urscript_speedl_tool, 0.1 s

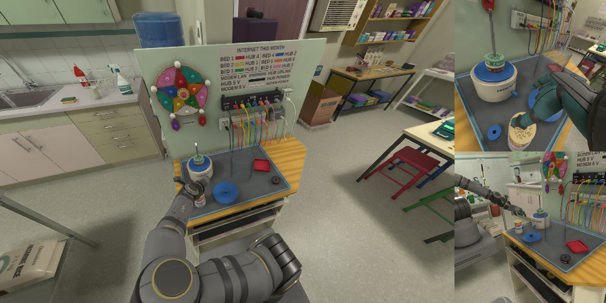R -131 624 422, -35 85 40, 75 0 66, 47, tips 13 -1 104, 13 80 106, 6 37 62. Base. Head -18 44. Camera 765, 0 69 72, 100 0 0

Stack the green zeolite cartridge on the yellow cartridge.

speedl(in_tool([0.178, 0.142, 0.006, 0.11, -0.02, -0.18]), a=5)
rq_move(107)
set_thumb([0.000, 0.000, 0.000])
set_index([0.000, 0.000, 0.000])
set_middle([0.000, 0.000, 0.000])
set_base([0.000, 0.000, 0.00])
set_head([0.00, 0.00])
